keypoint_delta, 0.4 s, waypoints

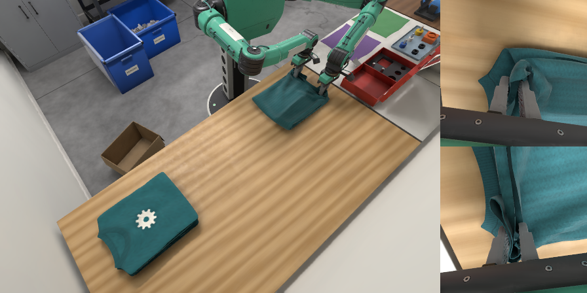R 350 1042 1066, -7 100 -7, -77 -10 -64, 16. L 458 1040 929, -7 100 -6, -78 -9 -62, 16. Base. Camera 1900, -6 86 51, 100 7 0

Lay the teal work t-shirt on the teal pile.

R494499496532496527511505509 L495499495509505509533496527 B500500500
